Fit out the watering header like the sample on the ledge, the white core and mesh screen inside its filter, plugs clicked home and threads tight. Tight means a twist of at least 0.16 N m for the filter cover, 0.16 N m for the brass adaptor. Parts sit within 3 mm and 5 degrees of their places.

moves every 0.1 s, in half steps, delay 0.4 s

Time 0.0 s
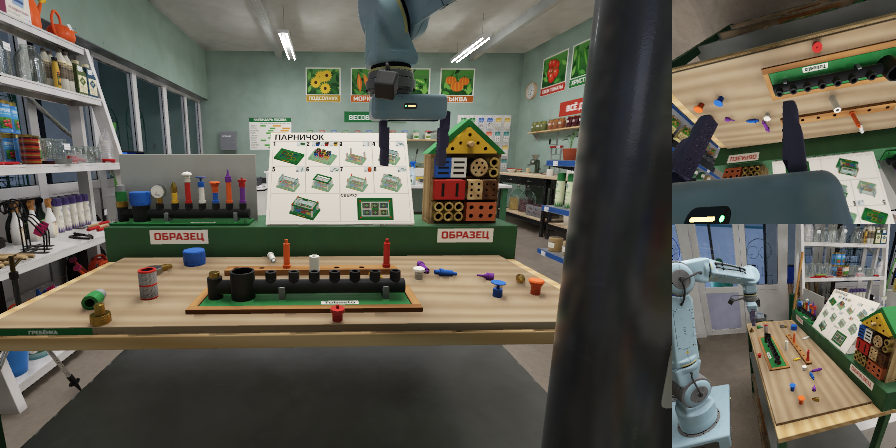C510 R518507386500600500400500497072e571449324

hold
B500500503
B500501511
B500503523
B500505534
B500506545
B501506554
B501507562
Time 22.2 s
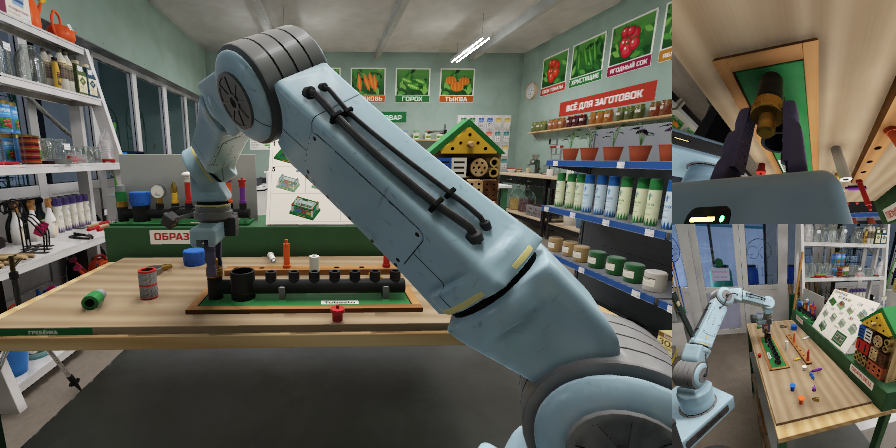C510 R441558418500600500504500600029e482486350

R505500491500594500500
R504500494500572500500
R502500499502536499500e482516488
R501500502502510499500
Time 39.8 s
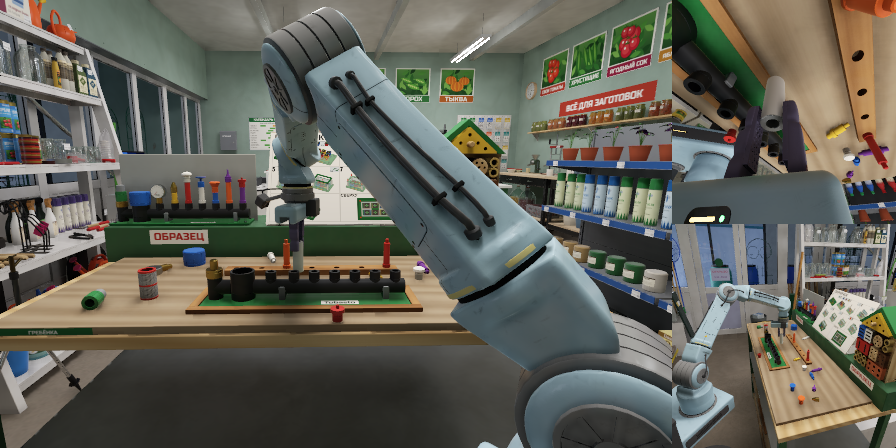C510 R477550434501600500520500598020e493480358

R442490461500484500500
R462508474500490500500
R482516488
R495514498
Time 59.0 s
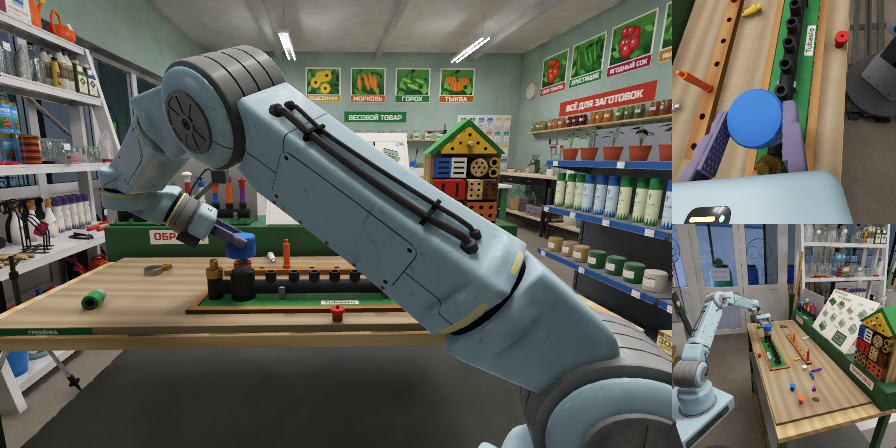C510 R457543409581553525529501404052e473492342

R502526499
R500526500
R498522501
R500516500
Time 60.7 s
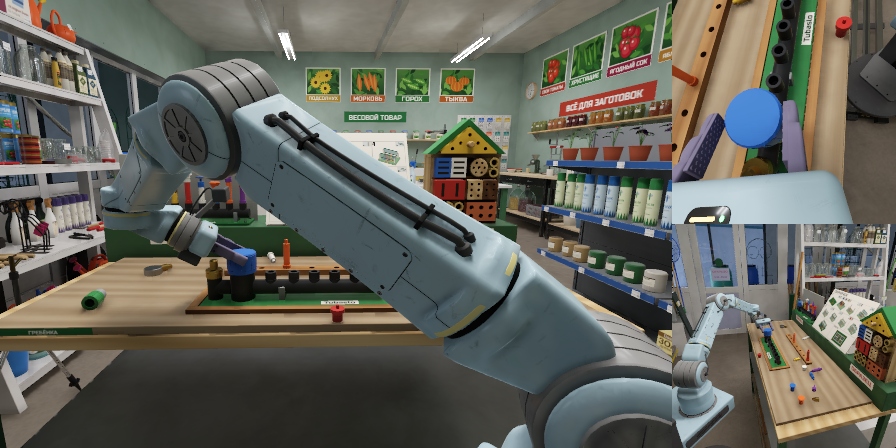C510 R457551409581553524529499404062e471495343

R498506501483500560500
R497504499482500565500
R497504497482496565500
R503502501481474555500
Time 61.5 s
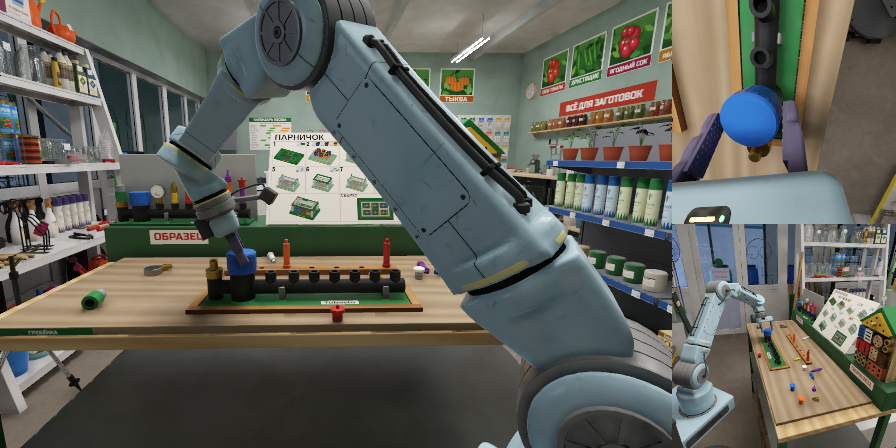C510 R457551408532594511533499406062e494474349

R512500519485414512500
R508500520490408506500
R508500525496402501500
R503500525500412500500
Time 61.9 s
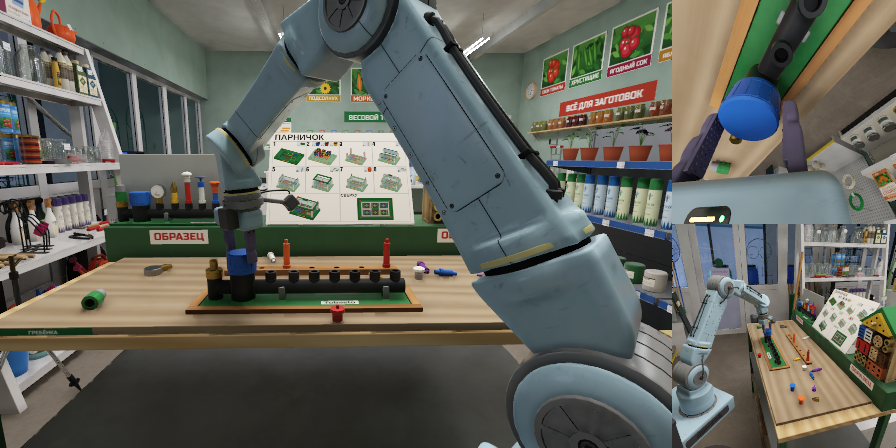C510 R460551409507600506572499430062e509467353

R499502520499428498500
R496504512500456500500
R494508502500482500500
R493508498
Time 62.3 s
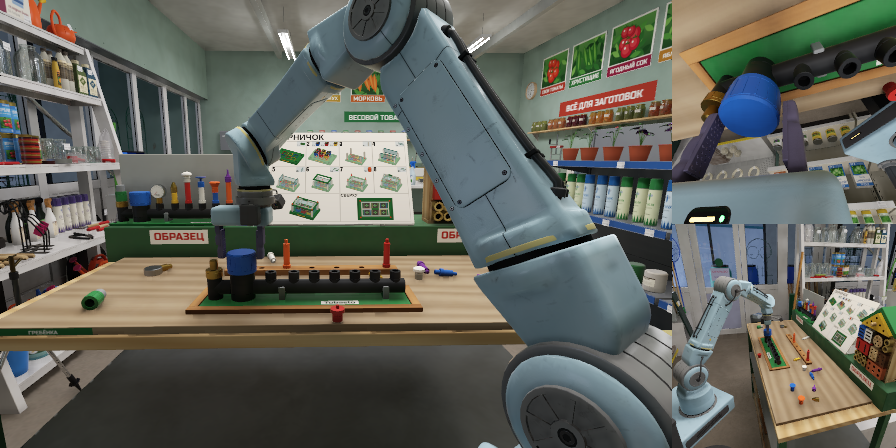C510 R462551415500600500600500502062e516468361

R493504498500502500480
hold
hold
hold
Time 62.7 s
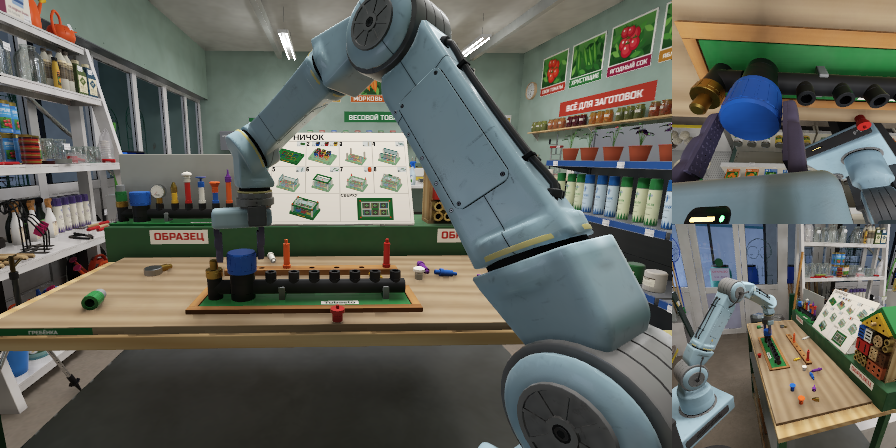C510 R461552417500600500596500529062e517470365

hold
hold
hold
hold
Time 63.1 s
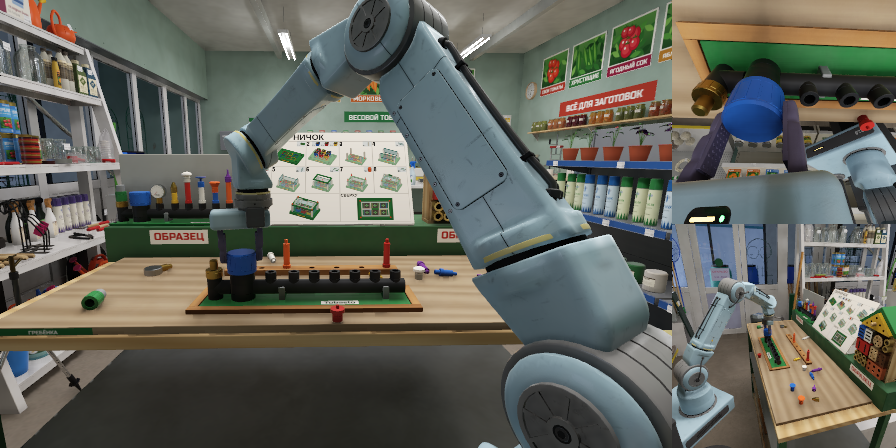C510 R460552417500600500596500528052e516470365

R500502494500528500500
R501502487500558500500
R497502482500580500500e483490472
R496502480500594500500e477492468
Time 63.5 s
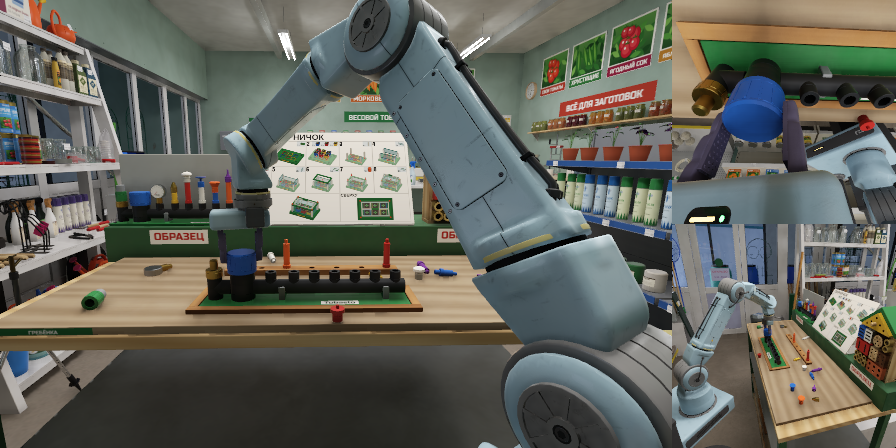C510 R460552417500600500596500528052e516470365

R490502480500602500500
R486502482500606500500
R483502485500604500500
R480502488500602500500
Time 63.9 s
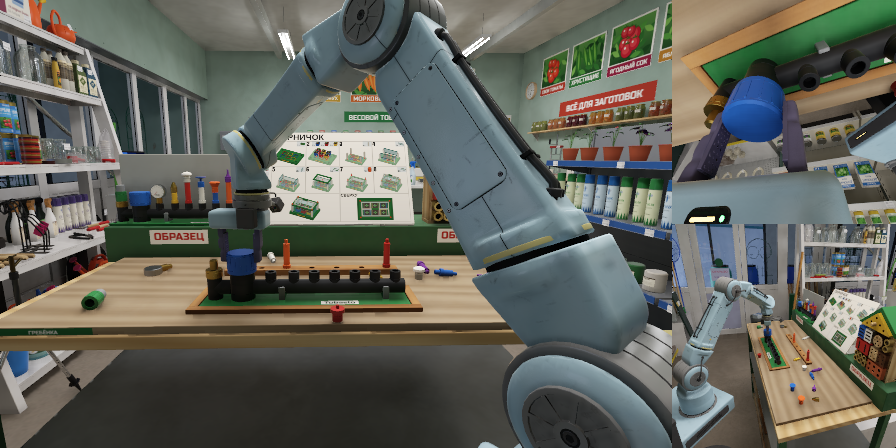C510 R460552414500600500600500490052e514469361

R480502493500602500500
R478502498500606500500
R477502502500608500500
R477502507500610500500
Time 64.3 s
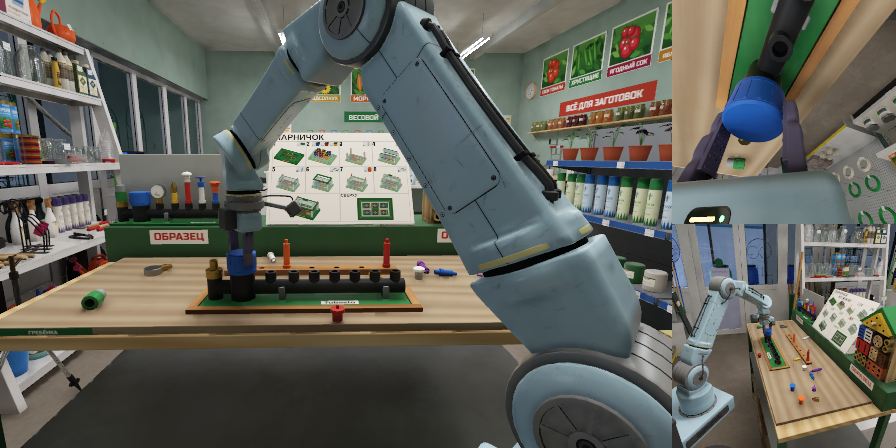C510 R457553409500600500555500417052e509468355

R479502512500614500500e456520487
R481502518500616500500e454524488
R485502521500616500500
R491502525500616500500
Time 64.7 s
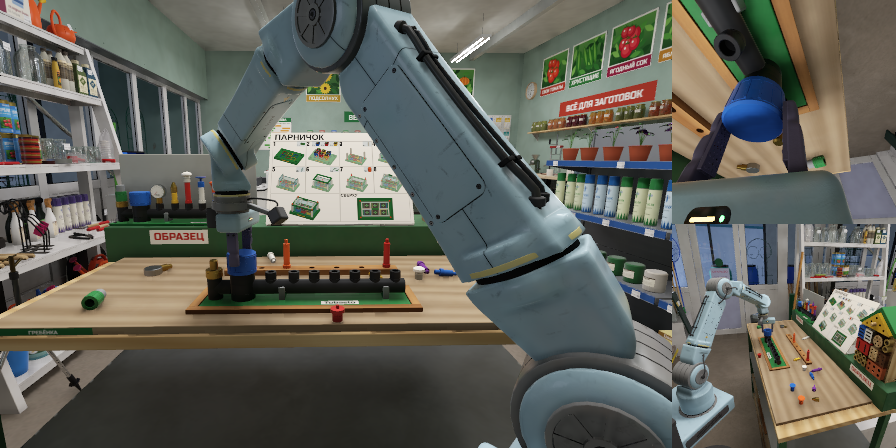C510 R452553409500600500478500403052e503470351

R495502526500614500500
R500502528500616500500
R506502526500614500500
R512502525500614500500
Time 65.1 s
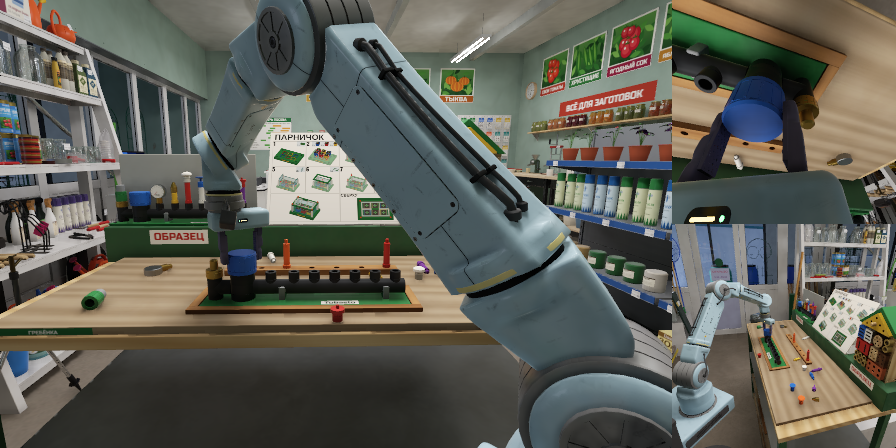C510 R448553412500600500411500455052e494475349

R517502521500614500500e467526493
R520502518500616500500e468526489
R523502515498614501500e470524490
R525502509500614500500
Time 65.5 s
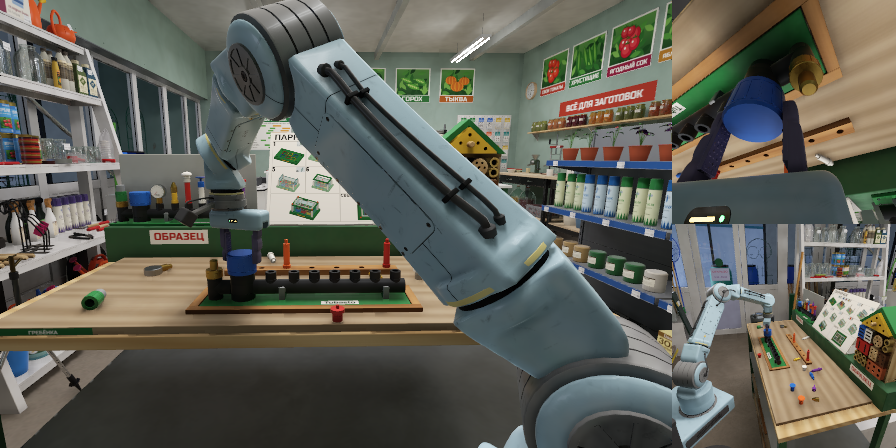C510 R448553418500600500408500539052e487480348

R525502503500610500500
R523502499500604500500
R518502497498582501500
R510500498500544500500
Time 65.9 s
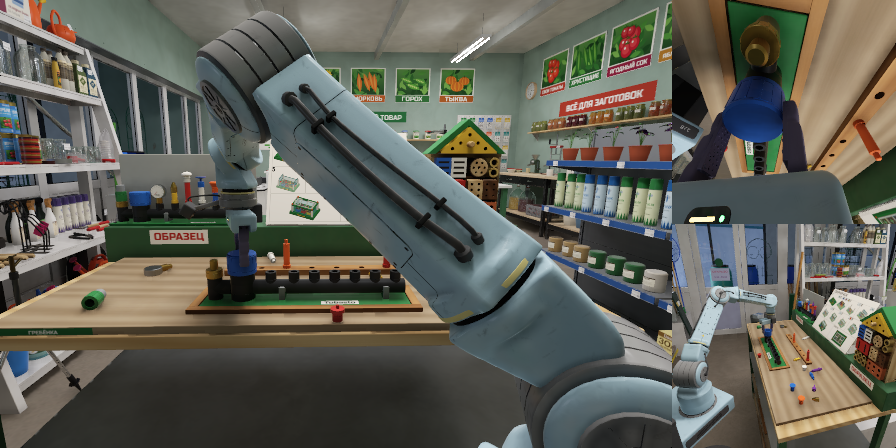C510 R452553421499600500472500596051e480485346

hold
hold
R501500502500500500510
R501498504
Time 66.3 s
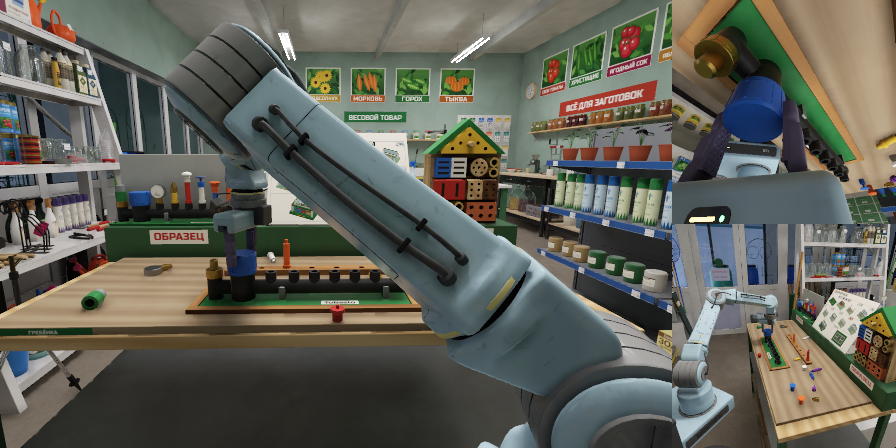C510 R456553421500600501535500594051e475490342

R501494504
R502488506500496500500
R494490507500472500500
R486496508500442500500
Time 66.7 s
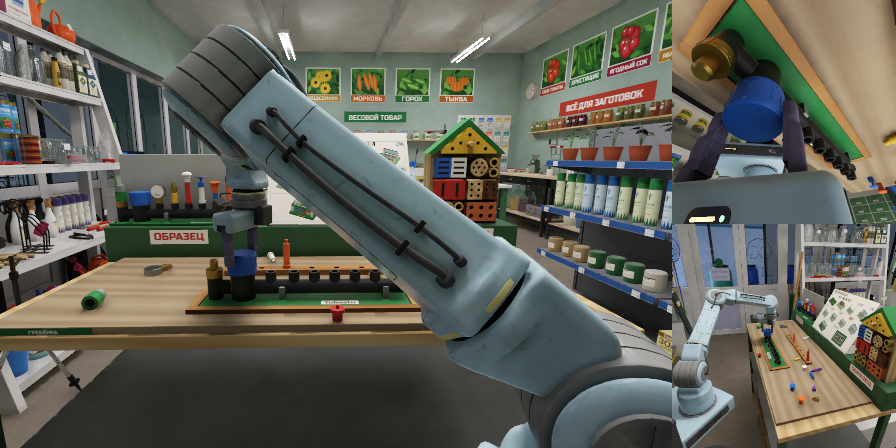C510 R457553421500600501541499591060e474490341

R478500504500416500500
R472500500499396498500
R469500493500390500500e520486514
R472500488500390500500
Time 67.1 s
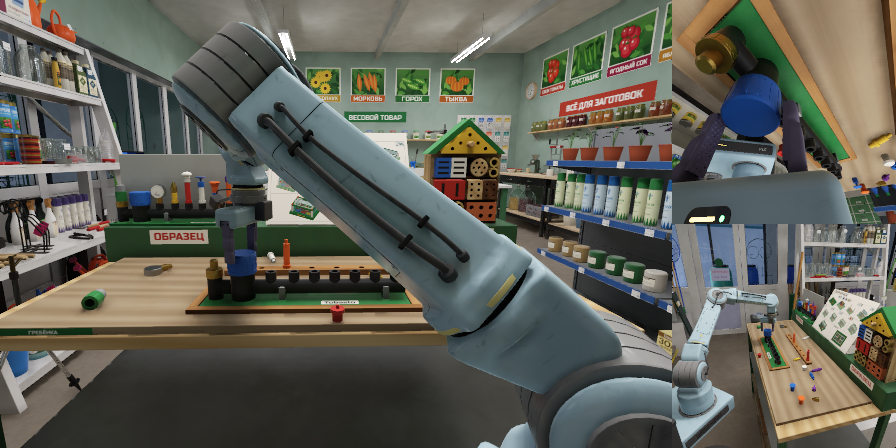C510 R456551422500600500526500596062e476489343

R476500482500386500500
R480500478500386500500
R487500473500386500500
R491500471500390500500
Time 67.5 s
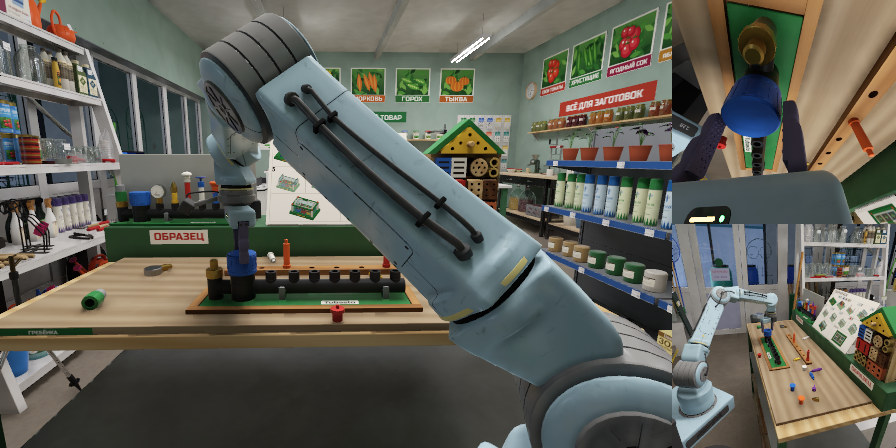C510 R450551421500600500451500587062e481485347

R497500471500388500500
R504500471500388500500
R511498472500388500500
R517500476500390500500e535474497
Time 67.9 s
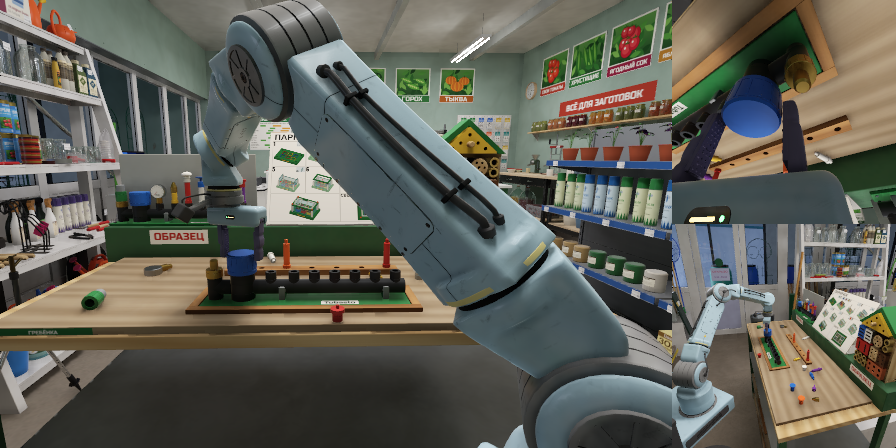C510 R447551416500600500402500519062e486480348

R522500479500388500500
R523500482500388500500
R528500489500388500500
R528500495500394500500
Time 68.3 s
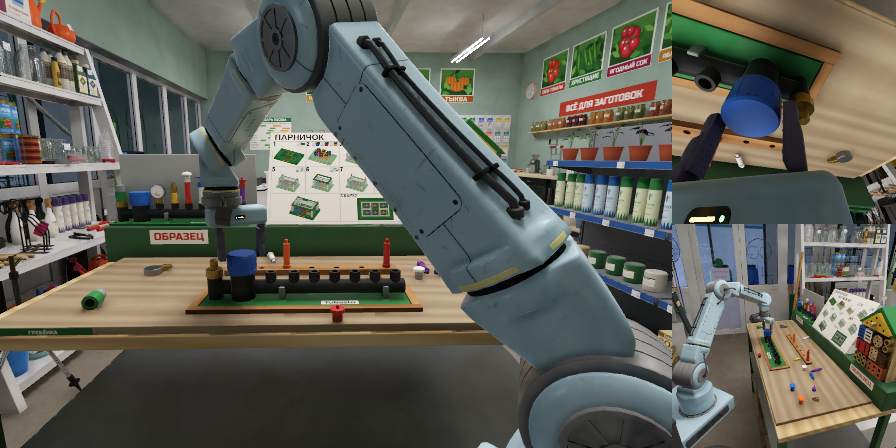C510 R448551410500600500421500439062e494474349

R529500502500394500500
R526500507500396500500
R524500512500398500500
R521500515500400500500
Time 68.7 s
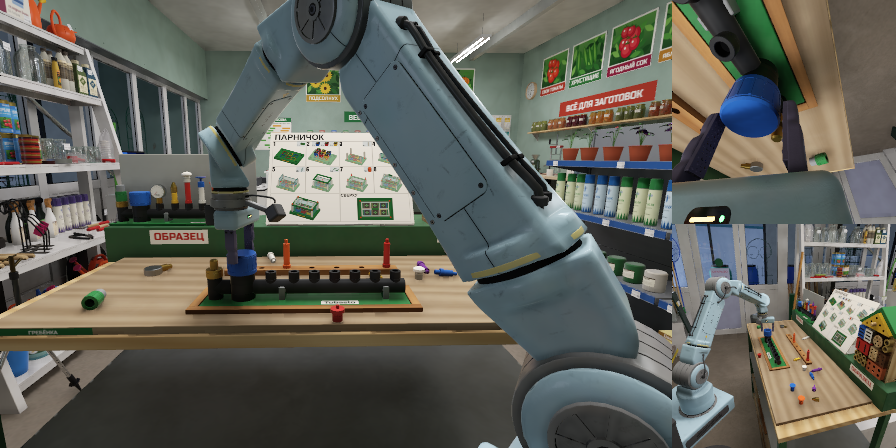C510 R453551407500600500494500400062e503469350

R518500519500398500500
R513500523498398501500
R509500524498402501500e514508525
R505500524500416500500
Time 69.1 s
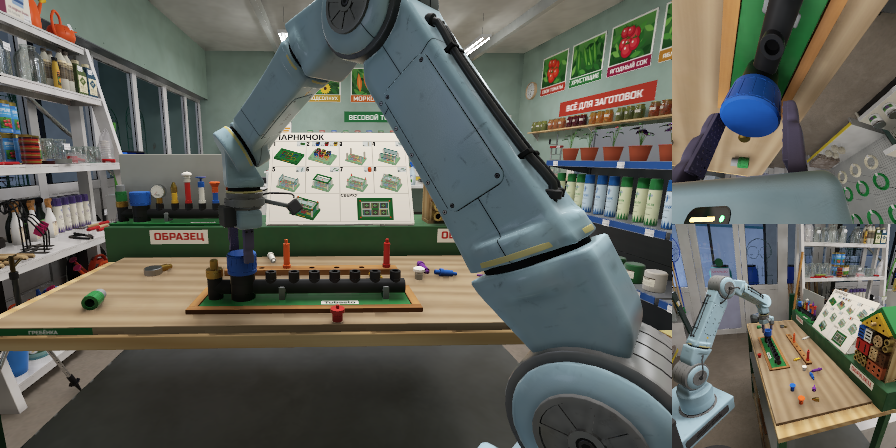C510 R459551409500600500566500425062e510467354

R500504515500438500500
R497510508500470500500
R494512502
R496508500
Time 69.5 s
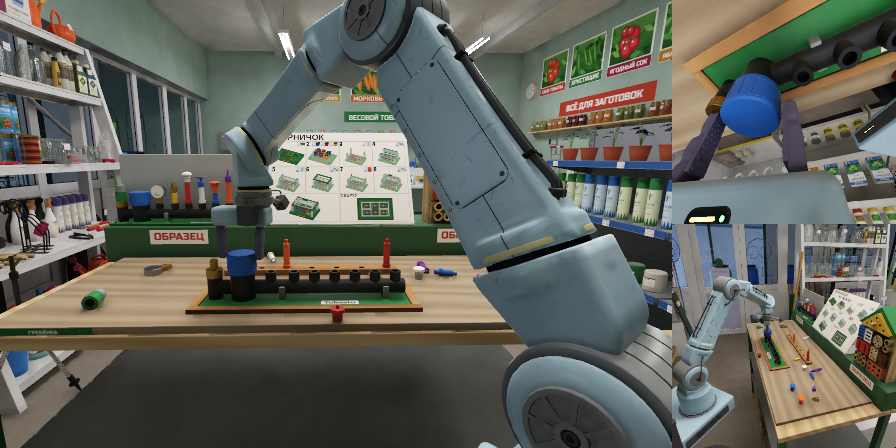C510 R462551414500600500600500490062e515468360

R496502500500502500480
hold
hold
hold
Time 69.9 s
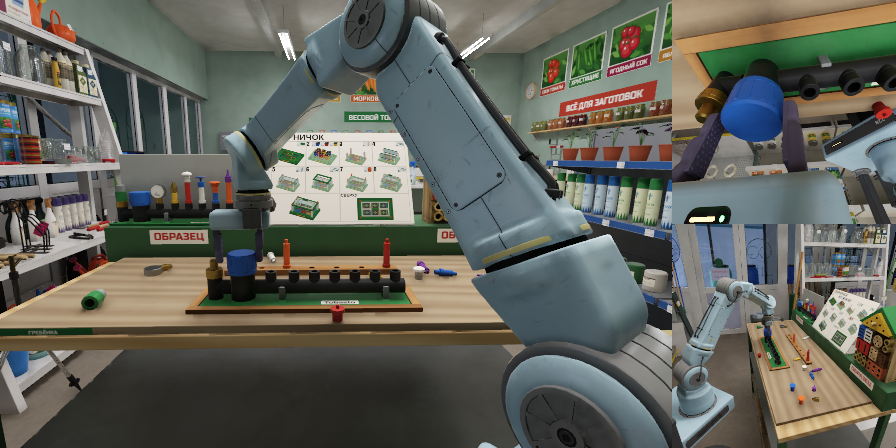C510 R461553416500600500599500511061e515470363

hold
hold
hold
hold
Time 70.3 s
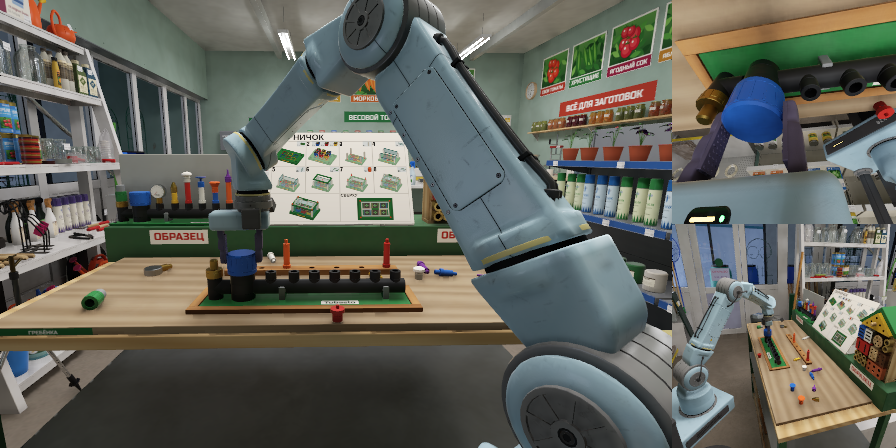C510 R461553416500600500599500510052e515470363

R500502494500528500500
R499502487500558500500
R495502483500580500500
R493502481500594500500
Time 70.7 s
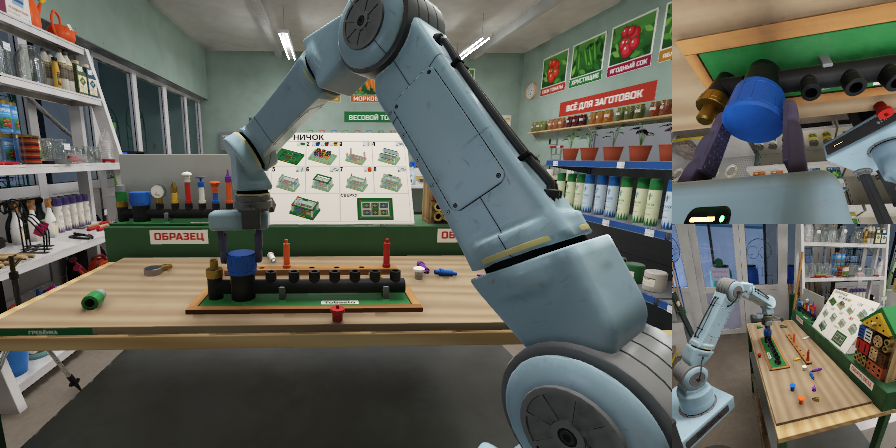C510 R461553416500600500599500510052e515470363

R486502482500604500500
R485502484500604500500
R480502488500604500500
R477502492500608500500
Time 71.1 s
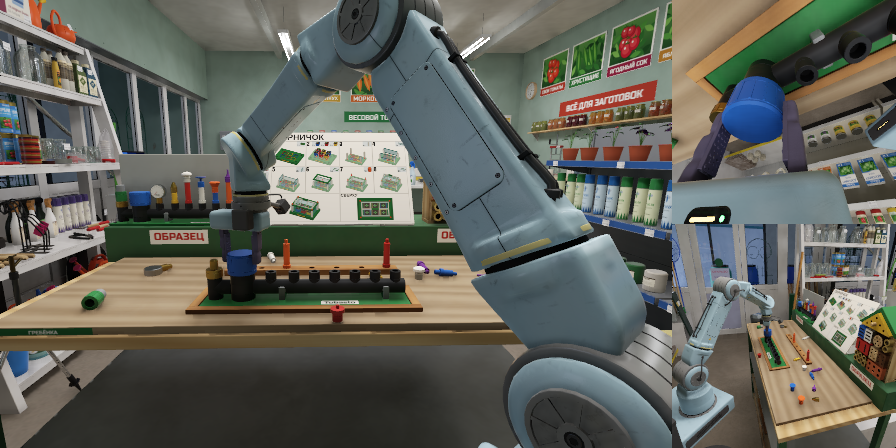C510 R460553413500600500593500463052e513469360

R481502495500594500500
R487502501500564500500
R492502501500544500500
R493502503500538500500
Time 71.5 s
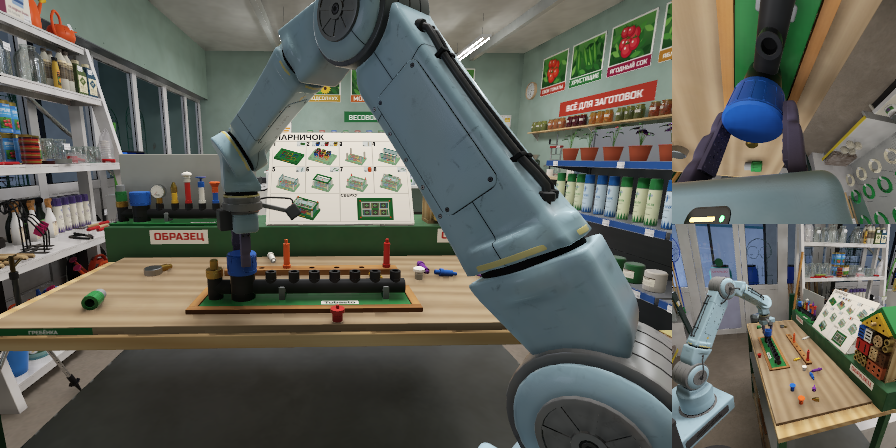C510 R456553409500600500539500408052e508468355

R493502503500536500500e482506492
R493502503500536500500
R491502506500548500500
R487502510500580500500
